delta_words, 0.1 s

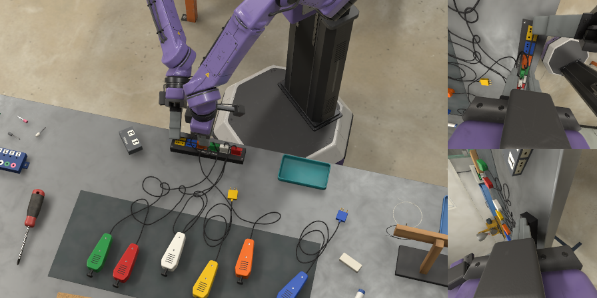R -168 1721 1019, -6 50 -86, 3 87 50, 0. L -82 1671 982, 0 100 0, 22 0 98, 23. Camera 1755, -2 87 49, 100 2 0

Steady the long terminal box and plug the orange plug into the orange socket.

R right 2 up 7 away 3 tipaway 0 L right 58 up 34 near 36 ccw 4
